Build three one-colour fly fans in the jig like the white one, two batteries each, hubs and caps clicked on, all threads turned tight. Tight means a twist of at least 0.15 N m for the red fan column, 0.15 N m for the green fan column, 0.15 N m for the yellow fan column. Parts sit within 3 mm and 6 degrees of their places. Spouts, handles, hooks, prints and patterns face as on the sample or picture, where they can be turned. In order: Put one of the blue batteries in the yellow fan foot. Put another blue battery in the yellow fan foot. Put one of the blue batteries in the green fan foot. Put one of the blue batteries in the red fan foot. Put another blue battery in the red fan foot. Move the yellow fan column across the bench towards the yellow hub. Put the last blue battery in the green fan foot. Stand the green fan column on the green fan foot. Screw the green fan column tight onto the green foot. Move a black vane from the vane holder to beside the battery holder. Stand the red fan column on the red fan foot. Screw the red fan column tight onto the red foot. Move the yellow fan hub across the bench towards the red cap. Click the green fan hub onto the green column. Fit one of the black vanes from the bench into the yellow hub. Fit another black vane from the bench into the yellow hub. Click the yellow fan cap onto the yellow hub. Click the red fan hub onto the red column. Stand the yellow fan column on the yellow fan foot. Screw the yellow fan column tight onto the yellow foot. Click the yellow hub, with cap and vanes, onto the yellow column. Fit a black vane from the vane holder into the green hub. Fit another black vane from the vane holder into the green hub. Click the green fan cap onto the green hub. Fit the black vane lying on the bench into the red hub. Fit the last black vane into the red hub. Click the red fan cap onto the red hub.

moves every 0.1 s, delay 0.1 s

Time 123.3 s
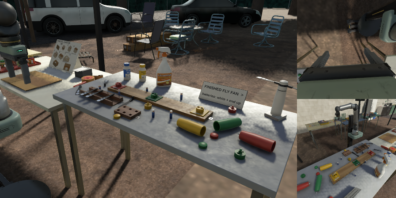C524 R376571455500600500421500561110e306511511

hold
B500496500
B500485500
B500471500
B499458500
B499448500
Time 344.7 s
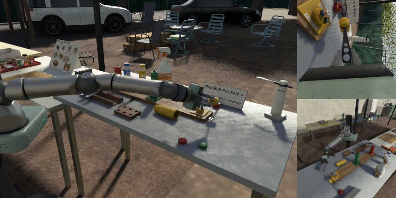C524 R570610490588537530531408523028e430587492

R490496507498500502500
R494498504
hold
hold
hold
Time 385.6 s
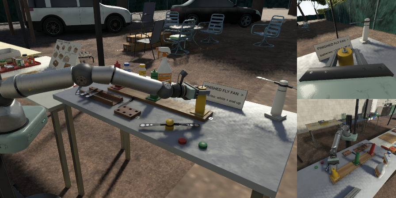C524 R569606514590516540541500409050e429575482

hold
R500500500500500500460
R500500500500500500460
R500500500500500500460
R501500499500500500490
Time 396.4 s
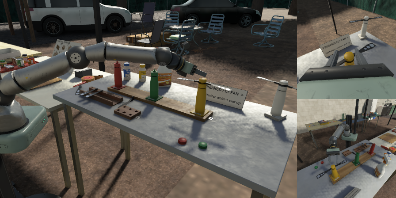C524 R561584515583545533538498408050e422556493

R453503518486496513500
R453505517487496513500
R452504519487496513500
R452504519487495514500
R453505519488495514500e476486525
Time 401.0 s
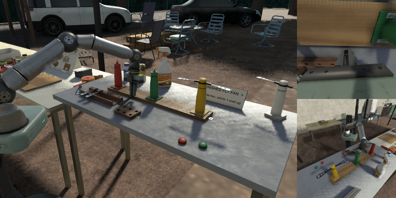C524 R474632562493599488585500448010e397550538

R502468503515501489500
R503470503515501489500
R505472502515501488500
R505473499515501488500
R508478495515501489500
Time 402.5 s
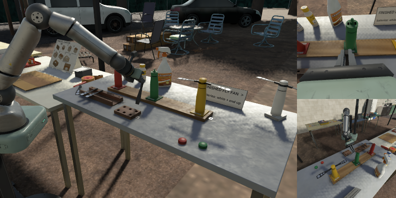C524 R491605544549560563581497441010e390518492

R516495476516500489500
R515496475516500489500
R515497475516500488500
R515498475516500488500
R515500475516500489500
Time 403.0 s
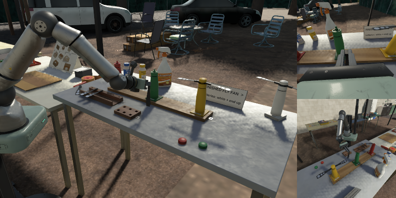C524 R499603531559528576580497440010e399525480

R513502475516500489500
R513504475516500489500
R513505475516500489500
R512505477515500490500
R508510483511500493500
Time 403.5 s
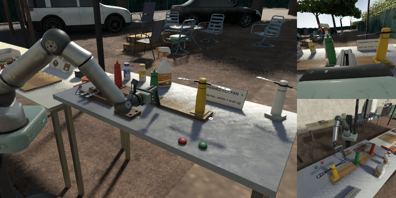C524 R507604517561491579579499439010e412541468

R504515490507500496500
R502511497503500498500
R501503499
hold
hold
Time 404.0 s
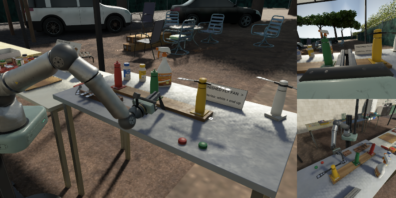C524 R509609512559477577579500439010e418551463

R500507500499500501500
R499513499498500502500
R497512496495500504500e499497504
R495508494492500506500
R495509494491500508509
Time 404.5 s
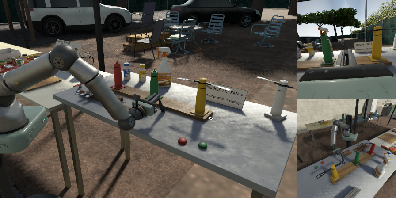C524 R509612511560482578579500439010e418551464

R495510493490500509500
R495509494489500509500
R495506494490500508500
R495507493490500508500
R495508494490500508500
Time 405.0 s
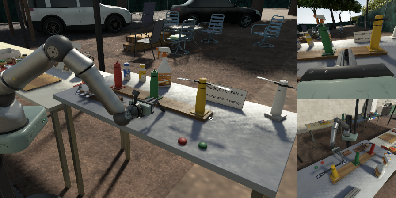C524 R506616507561504579579501439011e414543466

R495508494490500508500
R495508494490500508500
R496508494490500508500
R496509495490500507500
R497509495490500507500
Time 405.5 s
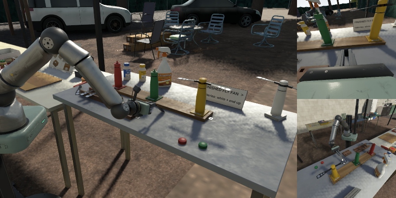C524 R503620504559527576579501439011e410537469

R497509495490500508500
R497509495490500508500
R496510496490500508500
R496510496490500508500
R497510496490500508500
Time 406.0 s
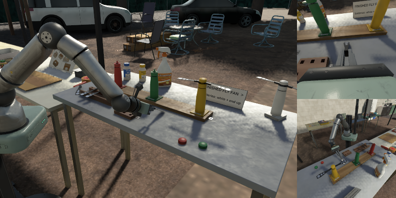C524 R501626501553548569579501439011e407533474

R497510496490500507500
R497511497490500507500
R498510497490500508500
R498511498490500508500
R498511498490500508500
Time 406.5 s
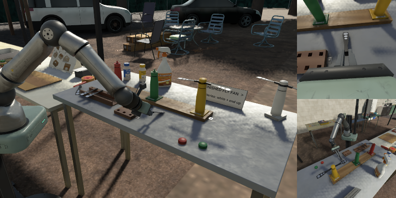C524 R500631499545567559579500439011e407532480

R498511498490500508500
R498511498490500507500
R499511498490500507500
R499510499491500507500
R499508499493500506500
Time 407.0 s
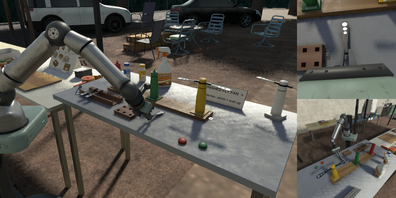C524 R499637498535582545579500439011e408534489

R499504499496500503500
hold
R499504500499500501500
hold
hold
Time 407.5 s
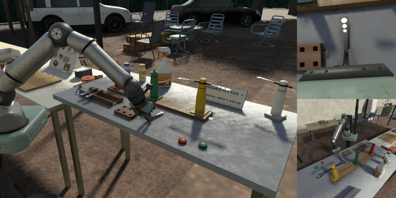C524 R499638498531587539579500439011e409535492

R499504500500500500521
hold
R500501500
hold
R501497500
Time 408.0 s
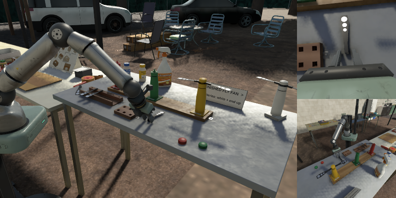C524 R498639498531587539579500439032e409536492

R501486500500499500500
R500476500500497499500
R500479500498492496500
R500489501496487494500
R501494501496485492500
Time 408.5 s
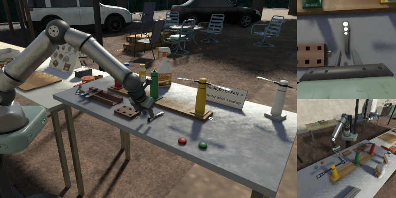C524 R498632498530586540583497444032e406532492

R501495501495484491500e499497498
R501496501495484491500
R501497502495484492500
R501496500495484492500
R501495501495484491500
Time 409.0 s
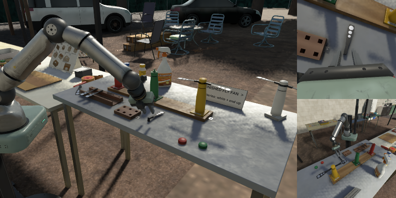C524 R499629498532585541593479471032e405531490

R500495501495484491500
R500496501495484491500
R501496501495484491500
R501496501495484491500
R501496501495484491500
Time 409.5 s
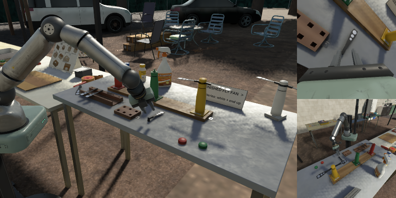C524 R499626499533584543592461503032e404529487

R501496501495484491500
R501496501495484491500
R501496500494485491500
R501495501494485491500
R500495502495485491500
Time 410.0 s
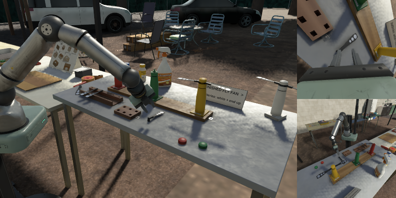C524 R500624499535582545578448534032e403528483

R501496501495485490500
R501497501494484490500
R501497501494484491500
R501498500495485491500
R500500501495485490500
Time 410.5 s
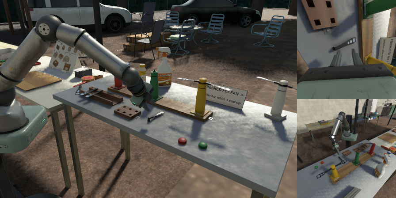C524 R500622500536581547554441560032e402527480

R500501501494485490500
R501501501494485490500
R501502501494485490500
R501503501494485490500e501502497
R501503502494485490500
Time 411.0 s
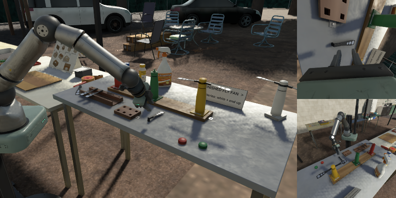C524 R501622500537579549522442578032e402528476

R501502501494486490500
R501502500494486490500
R500502501494485490500
R501503501494485490500
R501502501494486489500
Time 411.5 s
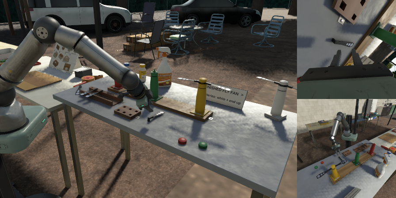C524 R501624501538578550488450586032e403529474

R501502501494486489500
R500502501493485490500
R500503501493486490500
R501503501494486489500
R501503500494486489500
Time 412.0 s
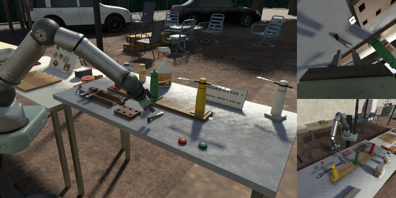C524 R502625502540576552456467583032e403530469

R501502501493486489500
R500502502493486489500
R500502501494486490500
R501502500494487490500
R501502501495489491500
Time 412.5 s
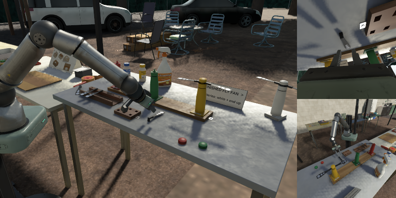C524 R502626502541574553430488570032e404531464

R500502501496492494500
R500501500498496497500
hold
R500500500500500500500
hold
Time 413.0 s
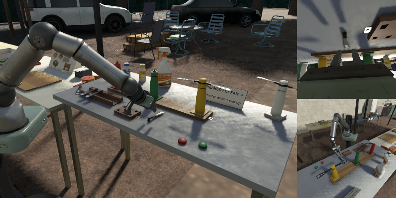C524 R502627502542573554421500561032e404532462

R500501500
R501510500
R501520500499500499500
R501523500
R500520500
R499511500
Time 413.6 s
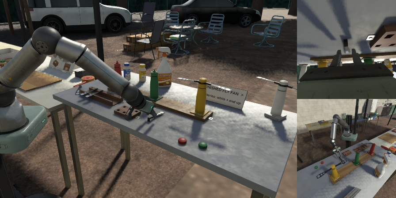C524 R502635502542573553421501561032e407536460

hold
R500500500
hold
R500500500500500500475
hold
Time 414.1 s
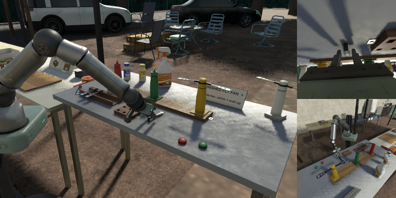C524 R502637502542573553421501561032e408537459

hold
hold
R500498500
R500485501500501501496e494489511
R500471503499503502500
R500470510497509504500
